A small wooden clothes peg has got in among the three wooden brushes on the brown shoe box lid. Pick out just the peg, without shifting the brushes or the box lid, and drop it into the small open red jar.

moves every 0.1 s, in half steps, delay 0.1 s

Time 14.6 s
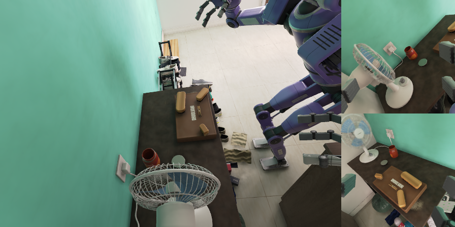C549 R531611487447547429443542571128e584653570 L563616312410532529541539583128e677650323

hold
Le486514499
Le464536498
Le449548496
Le443550497
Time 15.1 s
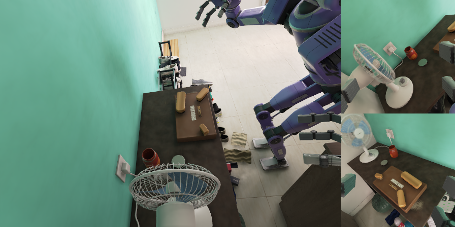C549 R531611487447547429443542571128e584653570 L563616312410532529540539583128e673654323

Le437546498
Le434542499
Le432538501
Le430534500
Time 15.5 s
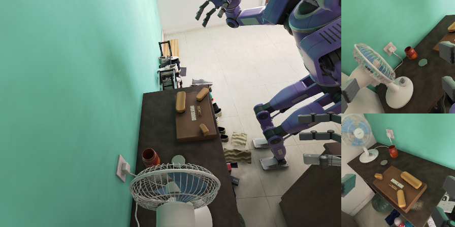C549 R531611487447547429443542571128e584653570 L563616312410532529540539583128e660664323

Le428530502
Le427526504
L500500502500500500460e427522504
L492508515500500498460e468516507
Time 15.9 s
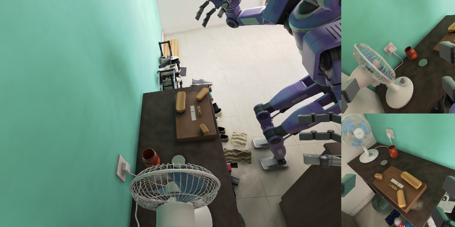C549 R531611487447547429443542571128e584653570 L563616312410531529540539583128e645672324

L482520533499500498460e512512511
L472532557495504495500
L462542575494506492460
L456548582490510489460
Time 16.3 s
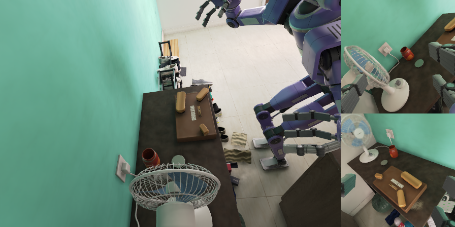C549 R531611487447547429443542571128e584653570 L559621321411535530543540581096e642675326

L458550585485514484460
L460550585482516479475e487486487
L460550585481516477500e478474479
L458550585479518475500e472466471
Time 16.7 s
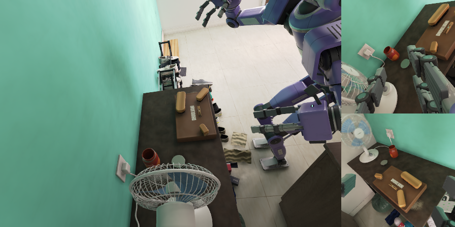C549 R531611487447547430443542571128e584653570 L549632340419549533555542572044e641676326

L458550585479518475500
L460550585479518475500
L460548585479518477500
L458548585479520477500
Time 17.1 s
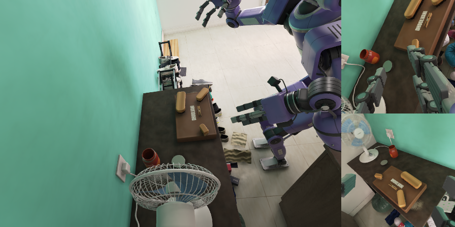C549 R531611487447547430443542571128e584653570 L540643358435569533572540557044e633666319

L458550585479520475500
L460550583479518475500e408422479
L460550583481518477500e394430496
L461546577482516479500e394430506
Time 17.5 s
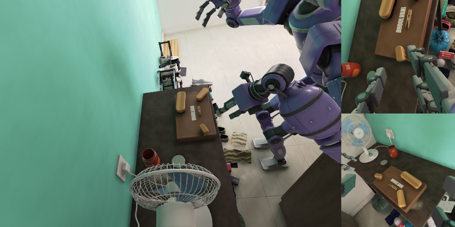C549 R531611487447548430443542571128e584653570 L531654377454584528585533540044e617649312

L465542570482516479500e396442515
L466542566484516480500e392462530
L463546569484516480500e383498553
L460550573482516479500
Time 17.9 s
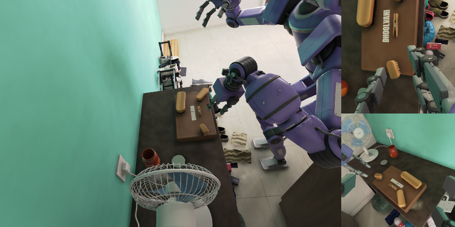C549 R531611487447548430443542571128e584653570 L523664392471594521594523526044e593637316

L459552579481518477500
L461554581479518477500
L463558580479518477500e400498594
L467562572480516479500e417474581
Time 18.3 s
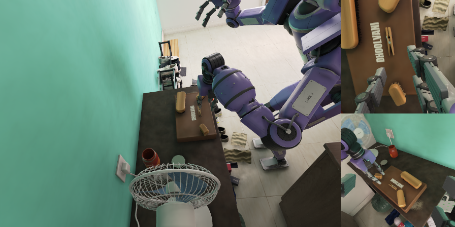C549 R531611487447548430443542571128e584653570 L515676409491599508599508510044e567643335

L470560557487510487500e446492563
L478556542495504495500e471514547
L486546523
L493534511
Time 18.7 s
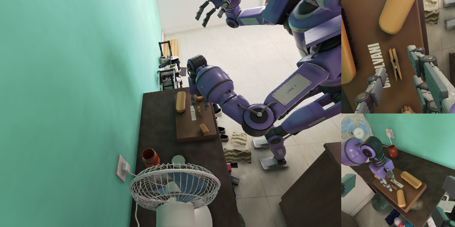C549 R531611487447547430443542571128e584653570 L509689421501600500600499503044e553642350

L499520504
hold
hold
L499500498500500500500
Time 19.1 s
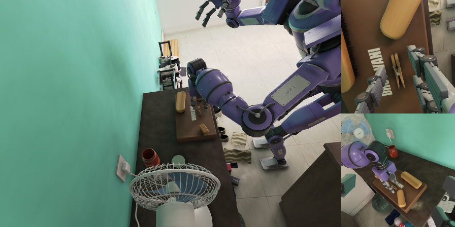C549 R531611487447547429443542571128e584653570 L508693422500600500600500503044e553644352

hold
L500502500500500500490
L499504498
L497506495500502500500
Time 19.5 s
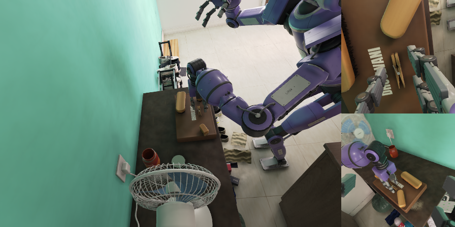C549 R531611487447547429443542571128e584653570 L508693422500600500600500503044e553644351

L497508493
L499510496
L500512498
L500512500
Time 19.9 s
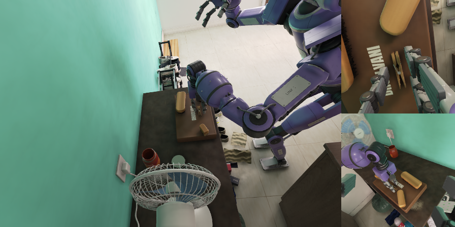C549 R531611487447547429443542571128e584653570 L508695420500600500600500502034e554645351

L500512500
L500510500
L500510502
L500512502
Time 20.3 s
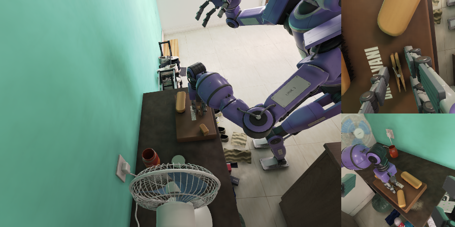C549 R531611487447547429443542571128e584653570 L508697420500600500600500502034e554646351

L500512500
L500500500
hold
hold
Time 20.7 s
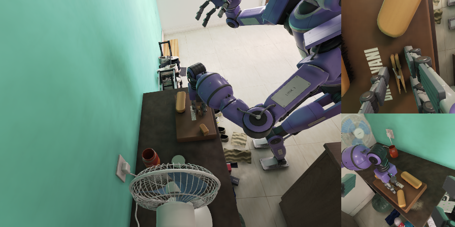C549 R531611487447547429443542571128e584653570 L508698421500600500600500502034e554647351

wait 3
L499498498
hold
L500498500
hold
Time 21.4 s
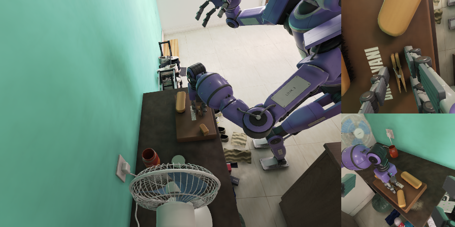C549 R531611487447547429443542571128e584653570 L508697420500600500600500502034e554647351

hold
hold
L500500500500500500475
hold
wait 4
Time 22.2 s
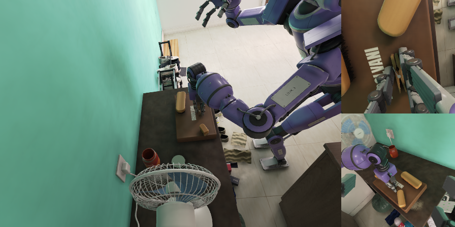C549 R531611487447547429443542571128e584653570 L508697421500600500600500502012e554647351

L500500500500500500495
hold
hold
hold
L494478492
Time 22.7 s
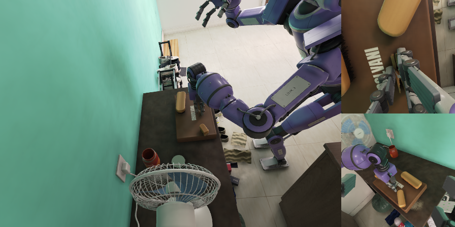C549 R531611487447547429443542571128e584653570 L508697421500600500600500502012e554647351

L485454484501496502500
L472446469508488508500
L462452458514478511500
L458460451517474514500
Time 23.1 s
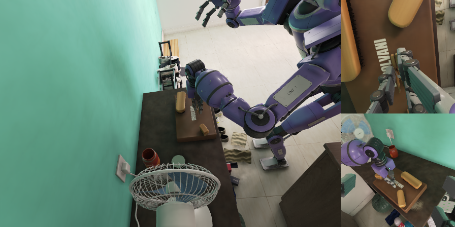C549 R531611487447547429443542571128e584653570 L505690417497600503600503507012e555643348

L456468453517472516500
L458474453518472519500
L456476453518472519500
L456478451517472516500
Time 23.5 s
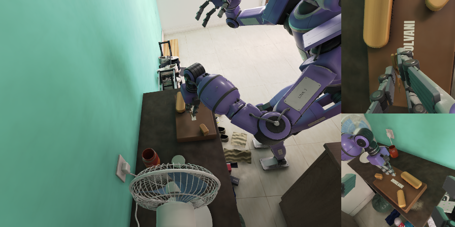C549 R531611487447547429443542571128e584653570 L495682407484598514595512528012e562641339

L454480450517472516500e532492467
L454482450518472519500
L454484450518472519500
L455486448519472517500
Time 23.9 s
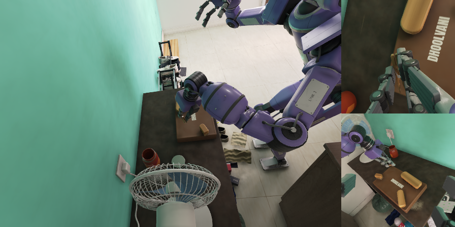C549 R531611487447547429443542571128e584653570 L485678396468592522585518549012e569640331

L455486448519472517500
L455488448516472518500
L455488448516472518500
L453490448519472517500
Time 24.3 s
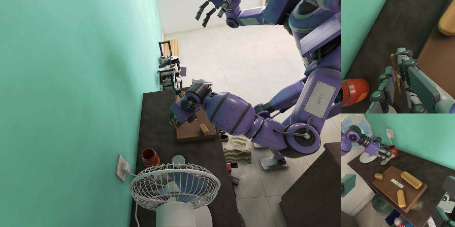C549 R531611487447547429443542571128e584653570 L475675385452584525570520568012e576641327

L452490450519472517500e517550508
L454492450516470518500e510586529
L455496448516470518500e507596541
L453498446516470518500e501588548
